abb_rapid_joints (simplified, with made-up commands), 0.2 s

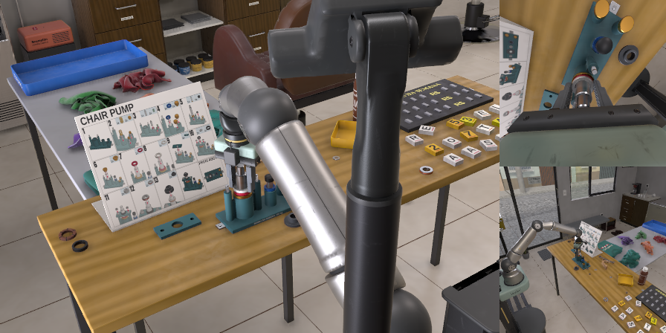R joints -9 45 -28 75 21 66 39, 653 -86 99, 0 0 -100, -87 -49 0, 41. Torso joints 506. Base. Camera -423 479 861, 76 -41 -51, -51 -86 -6
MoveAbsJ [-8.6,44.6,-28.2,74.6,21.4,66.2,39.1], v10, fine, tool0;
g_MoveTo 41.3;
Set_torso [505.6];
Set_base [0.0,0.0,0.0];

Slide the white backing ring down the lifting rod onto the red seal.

g_MoveTo 52.3;
Set_base [0.0,-0.1,0.0];
